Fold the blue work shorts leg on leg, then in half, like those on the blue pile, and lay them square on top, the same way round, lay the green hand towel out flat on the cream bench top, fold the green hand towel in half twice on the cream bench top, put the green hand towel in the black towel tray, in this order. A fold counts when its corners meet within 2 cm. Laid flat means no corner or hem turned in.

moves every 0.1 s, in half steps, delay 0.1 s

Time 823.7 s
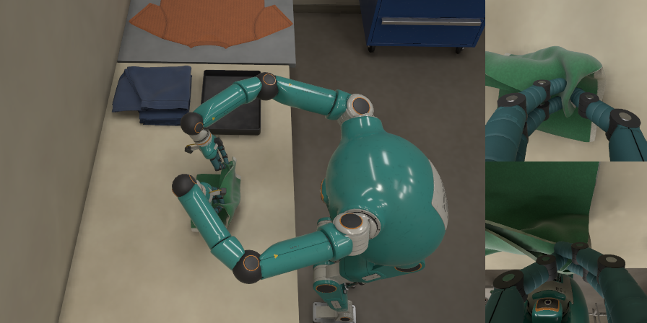C554 R483875514537593500497502600000t500493644i512496643m488508646e520829561 L480882478537589527505528404002t500512647i512493647m488492647e505849407

R536494499500500491500e508486517 L524494500497500492500
R530498501501500494500 L522496499499500493500
R523498502500500496500 L515498500498502495500
R515498500500500496500 L511500500
R509500500 L504500500499500497500
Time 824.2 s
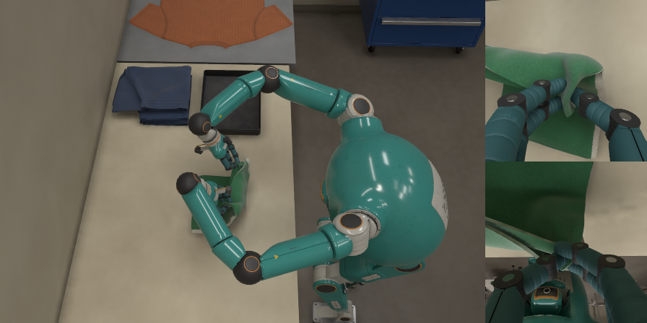C554 R493874514543590500497502600000t500493644i512496643m488508646e522826566 L486880478543587525505525403002t500512647i512493647m488492647e505849407

L501500498
hold
hold
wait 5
R502490501499500502500 L503488499499500502500
R504478500500500504500 L505478498500500504500
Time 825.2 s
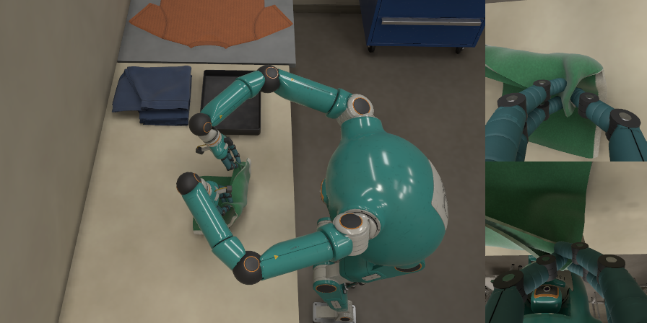C554 R494874514544590500497502600000t500493644i512496643m488508646e522826566 L487880478544586525505525403002t500512647i512493647m488492647e505849407

R507464499501502507500 L510468498499498506500
R507458499501502507500 L510462498499498506500
R506464501499500506500 L510464498499500506500
R504474500500500504500 L507474499498500504500
R503486499 L503486499
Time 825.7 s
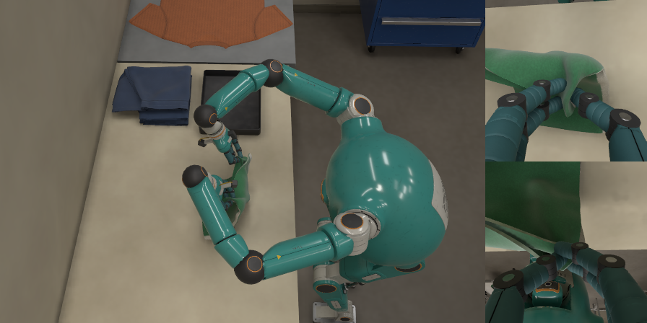C554 R496865514538592500498502600000t500493644i512495643m488508646e524821568 L489871478539589525504525403002t500512647i512493647m488492647e506845405

hold
hold
hold
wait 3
R502488501499500502500 L502492501499498502500
R504474502499500506500 L504480500
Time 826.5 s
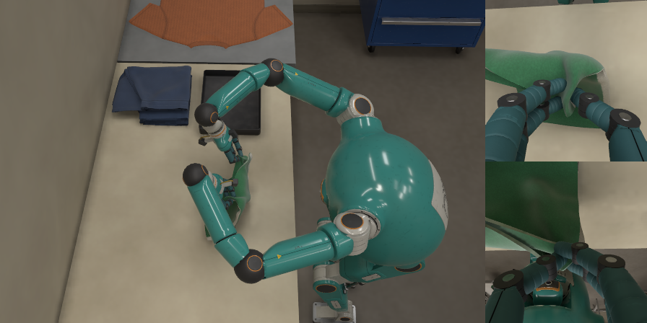C554 R496863514538593500498501600000t500493644i512495643m488507646e524820568 L490870478538589525505525403002t500512647i512493647m488492647e506844405

R505460502500500509500 L507468499500500504500
R506454501501498507500 L507464499499500506500
R504460500501498507500 L504468500
R504470500e512478499 L503476499
R502484501499500502500 L503488499497500501500
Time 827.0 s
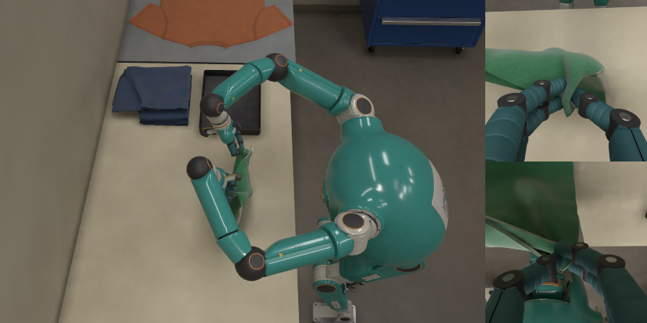C554 R497853514531595500497501600000t500493644i512495643m488507646e527815568 L491862478535590525504525403002t500512647i512493647m488491647e507840406

hold
L500502500
hold
R500498500
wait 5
R500494500501500503500 L500496500
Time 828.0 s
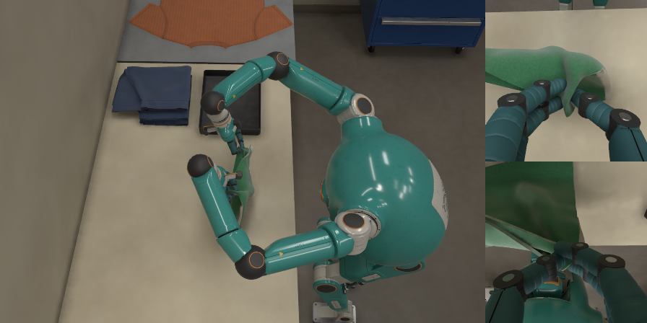C554 R497852514531595500497501600000t500493644i512495643m488507646e528813568 L491861478534591524504524403002t500512647i512493647m488491647e507839406

R502488501 L502492501
R502480501501502503500 L503488499
R500478500501502503500 L503486499499500502500
R501480498501500503500 L503488499
R503486499501500503500 L502492501
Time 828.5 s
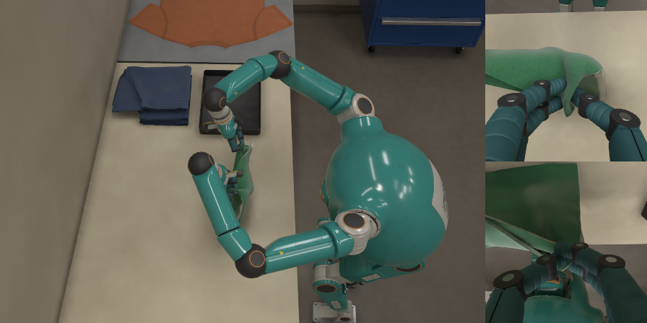C554 R497848514528596500497501600000t500493644i512495643m488507646e529811567 L492858478534591524504524403002t500512647i512493647m488491647e507838407

R502492501
hold
L501500498
hold
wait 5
R500492500499500502500 L500490500499498502500e505482498
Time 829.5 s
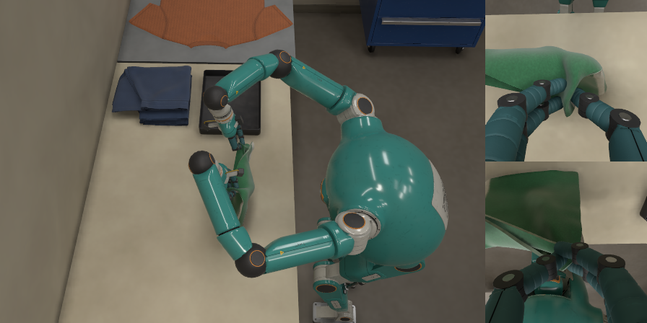C554 R498846514528596500497500600000t500493644i512495643m488507646e530810567 L492858478534591524504524403002t500512647i512493647m488491647e507837407

R497482501499500506500 L500480500498498504500e507474499
R499474502500500509500 L503468499499500506500e509468500
R497470501500500509500 L503462499499500508500e511464500
R497468501500500509500 L503460499499498508500
R497468501500500511500 L503460499498498505500e508470506
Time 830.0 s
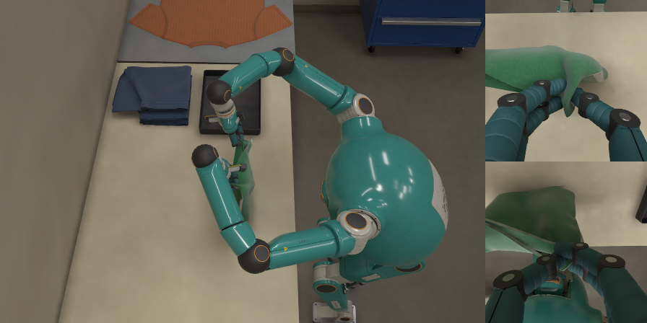C554 R497840514521598500497500600000t500493644i512495643m488507646e531807567 L493850478529593523503523403002t500512647i512493647m488491647e509830407

R497474501499500508500 L502468501498500505500e509472504
R500480500499500506500 L502476501e507478503
R500490500 L500488500499500502500e506484501
Le503496499
hold
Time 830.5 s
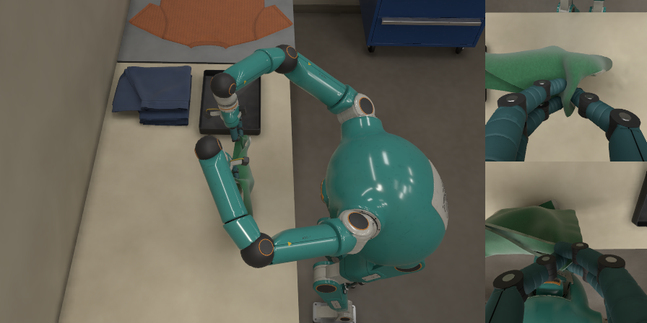C554 R497835514515599500497501600000t500493644i512496643m488507646e533804567 L493844478525594523503523403002t500512647i512493647m488491647e511824408

L500500500
hold
hold
hold
hold
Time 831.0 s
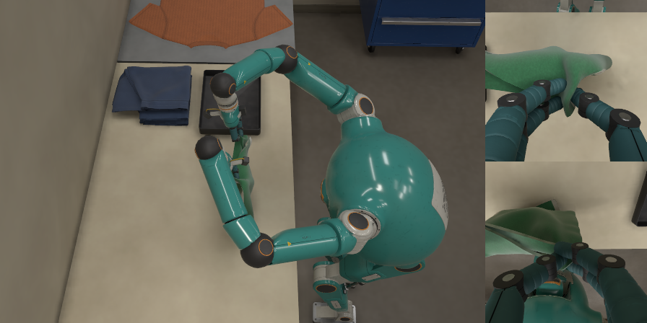C554 R497835514516599500497501600000t500493644i512496643m488507646e533804566 L493844478525594523503523403002t500512647i512493647m488491647e511824408

hold
hold
hold
hold
hold
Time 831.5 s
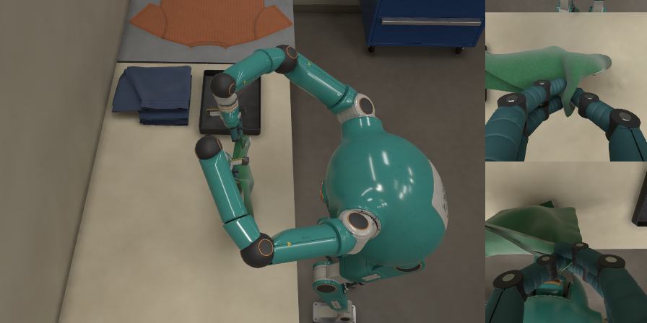C554 R497835514516599500497501600000t500493644i512496643m488507646e533804566 L493844478525594523503523403002t500512647i512493647m488491647e511824408

hold
hold
hold
hold
hold
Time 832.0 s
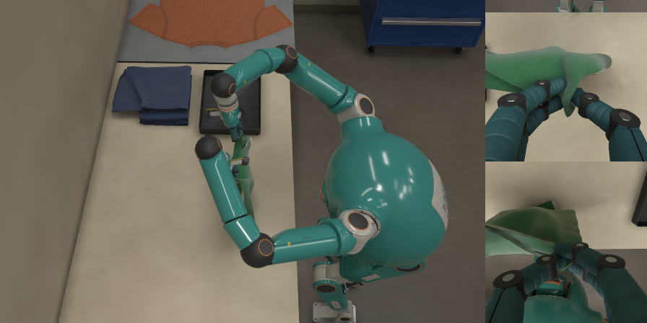C554 R497835514516599500497501600000t500493644i512496643m488507646e533804566 L493844478525594523503523403002t500512647i512493647m488491647e511824408

hold
hold
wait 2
R502506501
R503516499
R503524497
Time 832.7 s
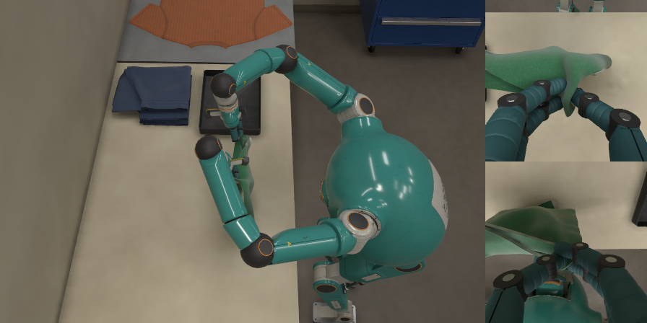C554 R497836514516599500497501600000t500493644i512496643m488507646e533804567 L493844478525594523503523403002t500512647i512493647m488491647e511824408

R505528498
R505532498500498500500
R505532498
R505524498
R505518498
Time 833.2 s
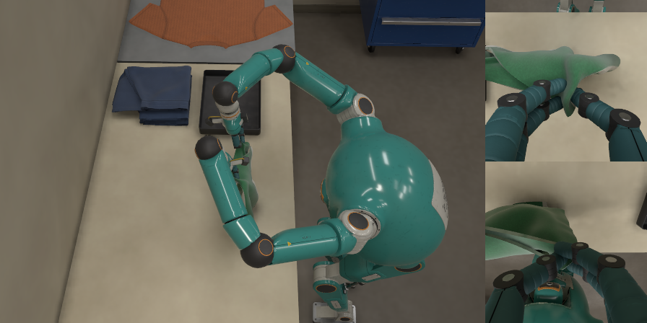C554 R498844513515599500496501600000t500493644i512496643m488507646e532807570 L493844478525594522503523403002t500512647i512493647m488492647e511824408

R503510499
hold
hold
hold
hold
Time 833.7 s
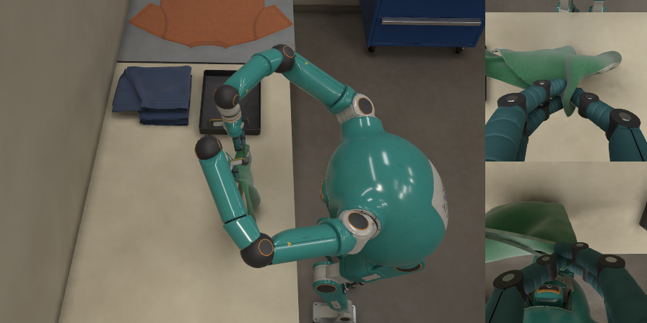C554 R498846513515599500496501600000t500493644i512496643m488507646e532808571 L493844478525594522503522403002t500512647i512493647m488492647e511824408

hold
hold
hold
hold
hold
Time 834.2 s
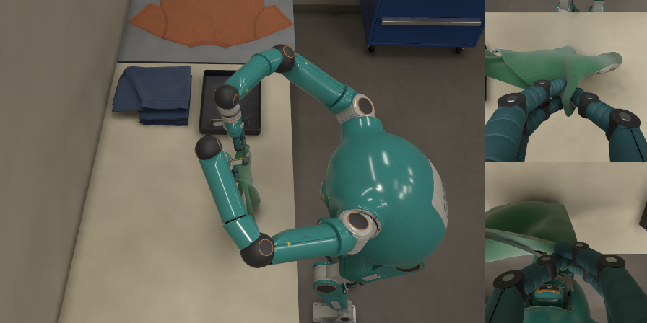C554 R498846513516599500496501600000t500493644i512496643m488507646e532808571 L493844478525594522503523403002t500512647i512493647m488492647e511824408

hold
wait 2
R497500501497500501500 L498496499498500504500
R493500501495502502500 L497494501496500509500
R491498500492502503500e506498511 L497492503493502515500e509476504
R488498501487500505500e507498519 L495488502492504518500e514466504
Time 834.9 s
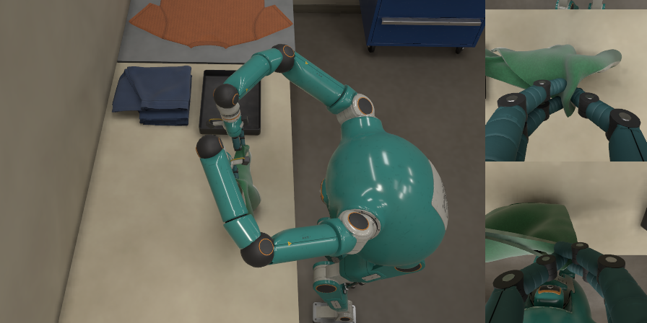C554 R498846513515599498497503600000t500493644i512496643m488508646e532808572 L492843478522595521502521402002t500512647i512493647m488492647e511823408

R487498501484500506500 L493484501489504524500e515466507
R485500500481502507500 L493484501488504527500e515466507
R483500499481502507500 L493484501488504527500e516464507
R485500500481502507500 L492484503488504527500e516466509
R485500500481502509500 L492484503488504527500
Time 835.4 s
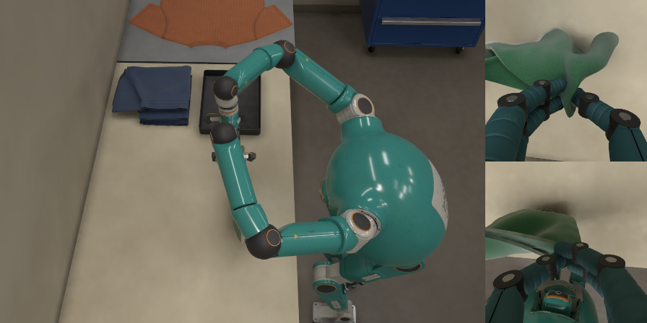C554 R494846513510598485497516599000t500493644i512496643m488507646e533809578 L490840478503599512496512401002t500512647i512493647m488492647e515813410

R485500500481502509500 L492484503488504527500
R486500498481502507500 L493486501485504528500
R488502497481502507500 L493486501485506528500
R488502497481502507500 L493484501486508527500
R488502497482502505500 L493484501485510524500
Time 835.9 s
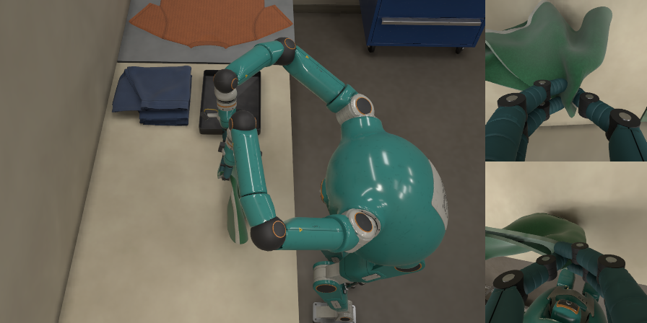C554 R490846512502594466497534594000t500493644i512496643m488507646e535813586 L487835478474597498490496401002t500512647i512493647m488492647e518808413

R488502497483502503500 L493486501486512522500
R489502495481504503500 L491486500484514521500
R491504491480504504500 L491486500484514521500
R491506491482502505500 L493486501483514523500
R491506491483502503500 L493486501483514523500
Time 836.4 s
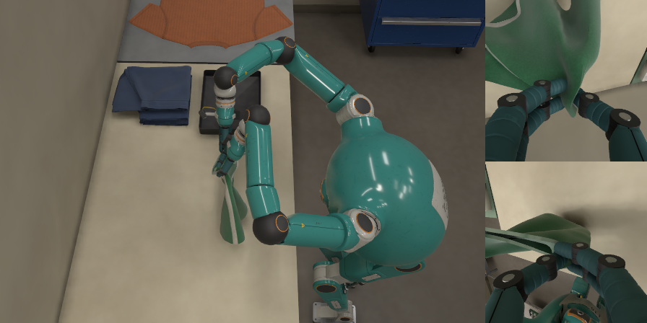C554 R486846510496587450498550587000t500493644i512496643m488507646e536818592 L485831478454588489481478404002t500512647i512494647m488493647e519805415

R492506490483502503500 L493486501484514521500
R492506490483502503500 L491486500484514521500e510486502
R492504490483502503500 L490488502484514521500
R489504491482502505500 L491488500484514521500
R487504490482504505500 L491488500482516520500
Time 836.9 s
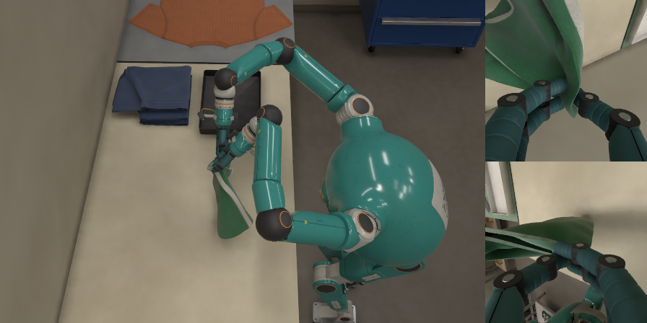C554 R484847507493577437497563578000t500493644i512496643m488507646e536823597 L482827479434574484476459412001t500512647i512494647m488493647e521802416

R488504488483504503500 L489488500483518519500
R490504489483504503500 L489488500484518517500
R491504487483506503500 L489488500484520517500
R489502486483506503500 L489490500484520517500
R488502488485504504500 L490492498486516516500e498510486
